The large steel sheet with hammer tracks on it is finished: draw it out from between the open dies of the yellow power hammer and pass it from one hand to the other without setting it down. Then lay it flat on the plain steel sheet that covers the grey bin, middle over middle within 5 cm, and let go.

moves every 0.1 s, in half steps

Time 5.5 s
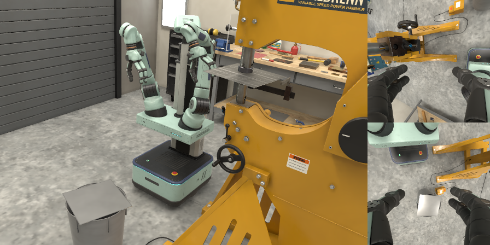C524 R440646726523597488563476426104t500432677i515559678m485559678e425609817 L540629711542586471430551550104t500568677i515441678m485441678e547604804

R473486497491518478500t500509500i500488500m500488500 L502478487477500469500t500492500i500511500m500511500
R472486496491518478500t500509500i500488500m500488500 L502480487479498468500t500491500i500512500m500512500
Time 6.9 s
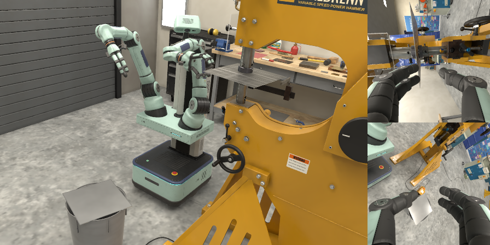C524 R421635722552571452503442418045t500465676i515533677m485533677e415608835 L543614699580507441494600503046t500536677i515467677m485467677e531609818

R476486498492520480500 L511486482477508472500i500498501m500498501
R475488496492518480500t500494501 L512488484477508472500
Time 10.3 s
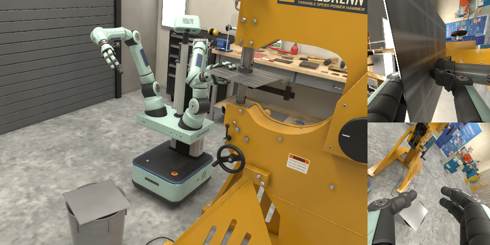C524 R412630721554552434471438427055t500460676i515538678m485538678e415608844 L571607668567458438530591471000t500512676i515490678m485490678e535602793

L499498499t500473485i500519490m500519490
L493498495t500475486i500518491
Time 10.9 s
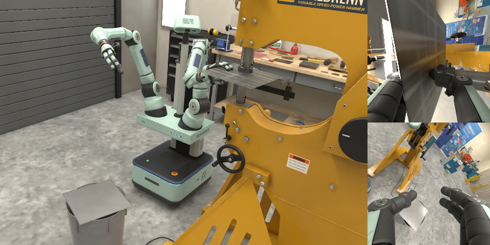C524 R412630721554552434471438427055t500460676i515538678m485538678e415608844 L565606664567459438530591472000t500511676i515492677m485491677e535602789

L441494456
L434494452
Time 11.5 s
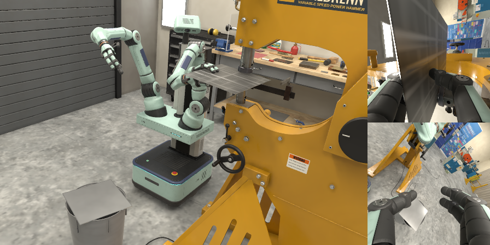C524 R412630720554552434471438427055t500460676i515538678m485538678e415608845 L544606648567460438529592473000t500511676i515493677m485492677e527603771

L431496454499504496500e422520468
L425500457500506497500
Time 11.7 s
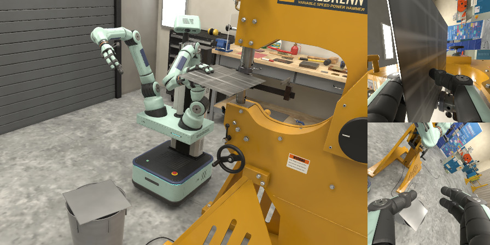C524 R412630720554552434471438427055t500460676i515538678m485538678e415608844 L537607644567461437529592473000t500511676i515493677m485492677e520605768

L425508474504508499500
L431516496510512502500
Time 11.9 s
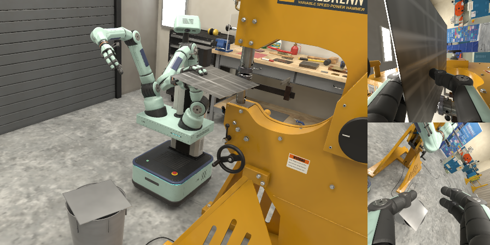C524 R412630720554552434471438427055t500460676i515538678m485538678e415608844 L529609641566464434527593476000t500512676i515493677m485492677e515606766

L438522524515516505500
L441528543520520507500
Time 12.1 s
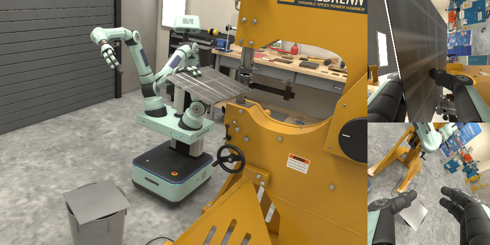C524 R412630720554552434471438427055t500460676i515538678m485538678e415608844 L522612644562471427522596481000t500512676i515493677m485492677e516605768

L448536553524522508500
L451536556524522508500e579484536
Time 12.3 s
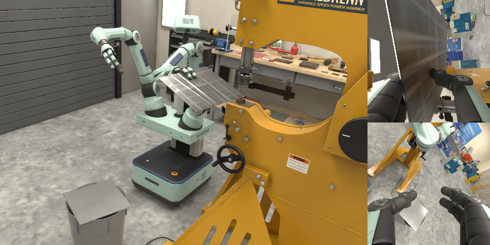C524 R412630720554552434471438427055t500460676i515538678m485538678e415608844 L517617649557481420517598490000t500512676i515493677m485492677e524603774

L454536556522522509500
L452536555521520508500
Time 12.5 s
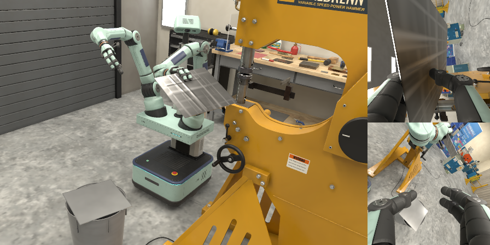C524 R412630720554552434471438427055t500460676i515538678m485538678e415608844 L512621655551492414512599498000t500512676i515493677m485492677e533602776

L452534555521520508500i500515493m500516493
L452534555522520509500
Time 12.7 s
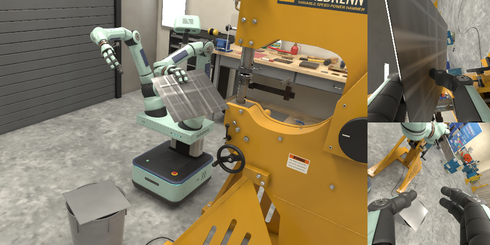C524 R412630720554552434471438427055t500460676i515538678m485538678e415608844 L506626661545502410509599506000t500512676i515493677m485492677e540601777

L452534555522520509500e563500494
L454536553522520509500e548502502
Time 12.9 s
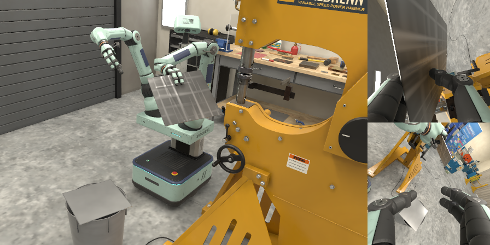C524 R412630720554552434471438427055t500460676i515538678m485538678e415608844 L501630666537513408505599516000t500512676i515493677m485492677e547602776

L452536555522520509500e527500527
L451536556522522509500e521502535
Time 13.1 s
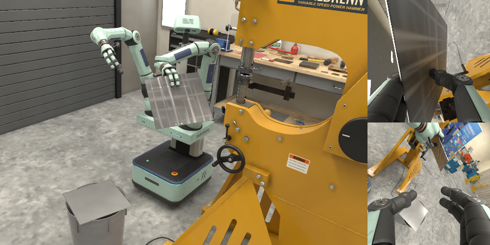C524 R412630720554552434471438427055t500460676i515538678m485538678e415608844 L496635672530523407503597525000t500512676i515493677m485492677e551602778

L449538560524522511500
L449540560526522511500
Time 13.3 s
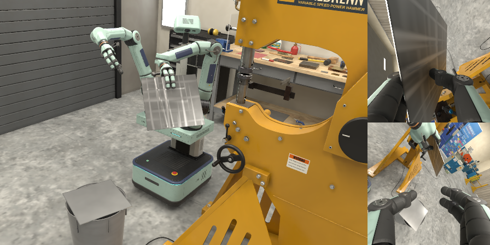C524 R412630721554552434471438427055t500460676i515538678m485538678e415608844 L491640678521533408501594534000t500512676i515493677m485492677e554602780

L448540559526522511500
L447540557525524512500
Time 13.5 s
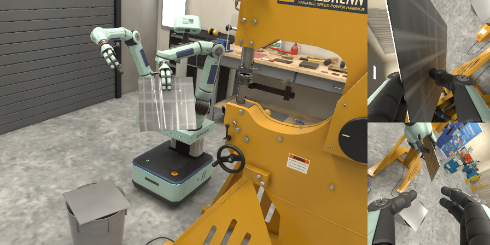C524 R412630720554552434471438427055t500460676i515538678m485538678e415608844 L485645684512544411500590544000t500512676i515493677m485492677e558603778

L449540557525524512500
L449540557526522511500
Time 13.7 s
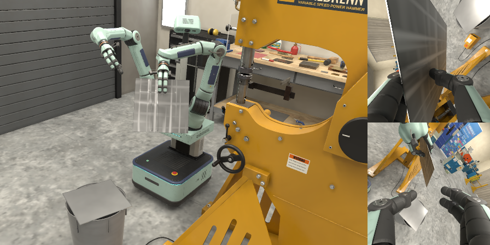C524 R412630720554552434471438427055t500460676i515538678m485538678e415608844 L479650690502553415501585553000t500512676i515493677m485492677e561603777

L451538556526522511500
L455534549521520511500
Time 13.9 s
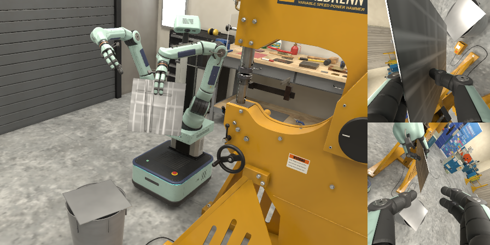C524 R412630720554552434471438427055t500460676i515538678m485538678e415608844 L474655695494561421502579561000t500512676i515493677m485492677e563604775

L464526541517516509500
L473516530512512508500
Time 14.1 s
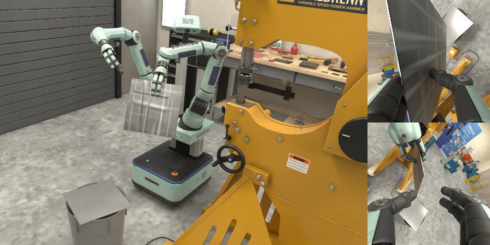C524 R412630721554552434471438427055t500460676i515538678m485538678e415608844 L470658700488566426503575566000t500512676i515493677m485492677e564604774

L482510519508508506500
L494502511503504503500
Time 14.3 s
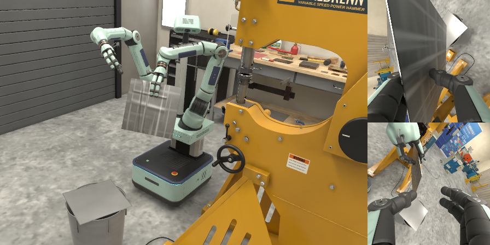C524 R412630721554552434471438427055t500460676i515538678m485538678e415608844 L469659701485568428503573568000t500512676i515493677m485492677e565604774

L498496504
hold
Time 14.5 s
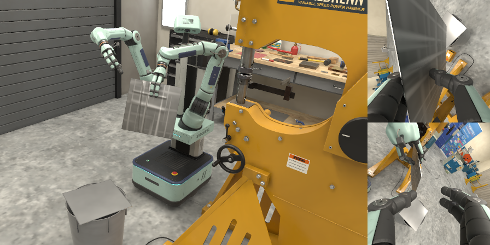C524 R412630720554552434471438427055t500460676i515538678m485538678e415608844 L469659701485568428504573568000t500512676i515493677m485492677e565604774

hold
hold
R509502498t500503500i500497500m500497500
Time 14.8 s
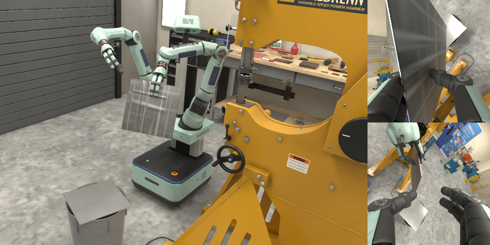C524 R412630720554552434471438427055t500460676i515538678m485538678e415608844 L468659701485568428504573568000t500512676i515493677m485492677e565604774

R520506495t500505500i500495500m500495500
R537510490501502499500
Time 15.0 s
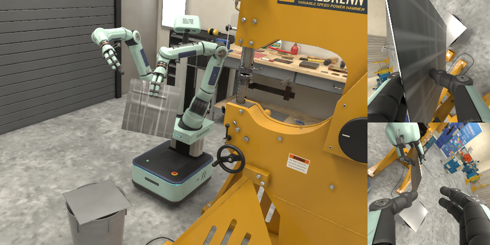C524 R415631720554552434471438427049t500463676i515535678m485535678e415608845 L468659701485568428504573568000t500512676i515493677m485492677e565604774

R551516488503502497500t500505500i500495500m500495500
R562520484t500505500i500495500m500495500
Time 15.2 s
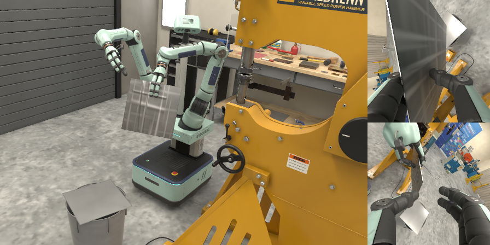C524 R420633718554552434470439427044t500466676i515532678m485532678e416608845 L469659701485568428504573568000t500512676i515493677m485492677e565604774

R563524483503500500500t500505500
R556528481503500500500t500505500i500496500m500496500
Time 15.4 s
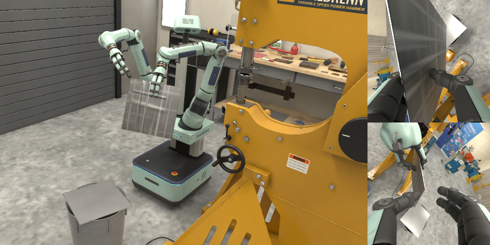C524 R427635716554553435470440426038t500469676i515530678m485530678e417607845 L469659701485568428504573568000t500512676i515493677m485492677e565604774

R548532481t500505500i500496500m500496500
R539536483t500505500i500496500m500496500
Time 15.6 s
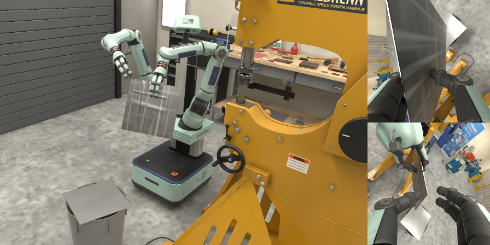C524 R432639714554553435470440426033t500472676i515527678m485527678e417607845 L468659701485568428504573568000t500512676i515493677m485492677e565604774

R535534485t500504500i500496500m500496500
R528530486t500504500i500496500m500496500
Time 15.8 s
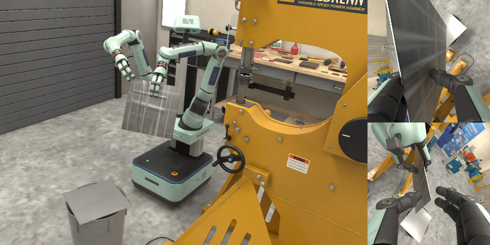C524 R435642712554553435470440426028t500475676i515525678m485525678e418607844 L468659701485568428504573568000t500512676i515493677m485492677e565604774

R523526487t500504500i500496500m500496500
R516520491t500504500i500496500m500496500
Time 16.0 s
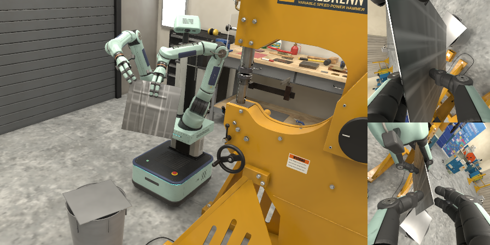C524 R437645711554553435470440426023t500477676i515523678m485523678e418607843 L468659701485568428504573568000t500512676i515493677m485492677e565604774

R512512495t500504500i500496500m500496500
Rt500504500i500496500m500496500
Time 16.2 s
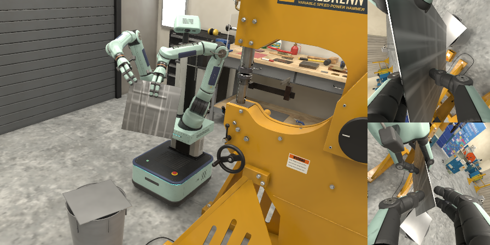C524 R438646710554553435469440426018t500480676i515521678m485521678e418607843 L468659701485568428504573568000t500512676i515493677m485492677e565604774

R503502500t500504500i500496500m500496500
Rt500504500i500496500m500496500
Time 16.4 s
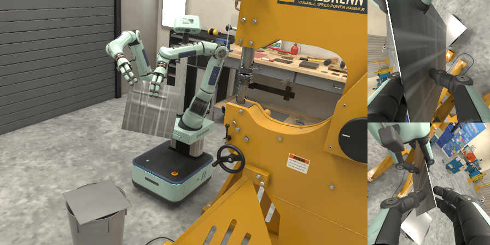C524 R438646710554553435469440426014t500482676i515518678m485518678e418607843 L468659701485568428504573568000t500512676i515493677m485492677e565604774

Rt500504500i500496500m500496500
Rt500504500i500496500m500496500
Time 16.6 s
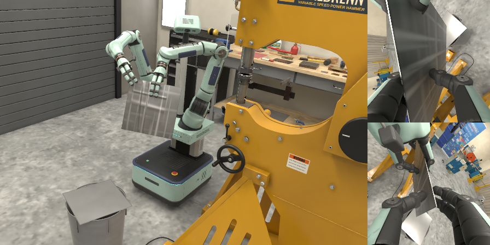C524 R438646710554553435470440426009t500484676i515516678m485516678e418607843 L468659701485568428504573568000t500512676i515493677m485492677e565604774

Rt500504500i500496500m500496500
Rt500504500i500496500m500496500
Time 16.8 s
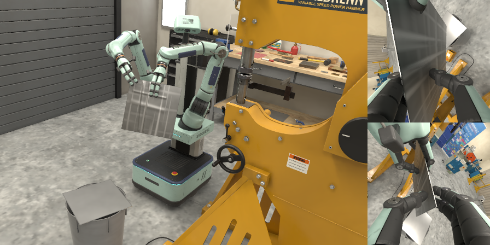C524 R438646710554553435470440426005t500487676i515514678m485514678e418607843 L468659701485568428504573568000t500512676i515493677m485492677e565604774

Rt500504500i500496500m500496500
Rt500504500i500496500m500496500 L500496503499500501500
R504498502503502503500t500501500i500495500m500495500 L503500503501502504500
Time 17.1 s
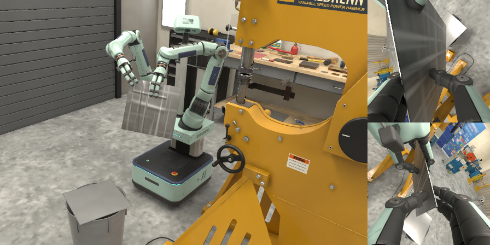C524 R438646710554553435470440426000t500489677i515512678m485512678e418607843 L468659701485568428504573568000t500512676i515492677m485492677e565604774

R507500502504502507500i500499500m500499500 L504506502507502507500
R515500502508504515500t500511494i500492496m500492496 L507512505511504515500
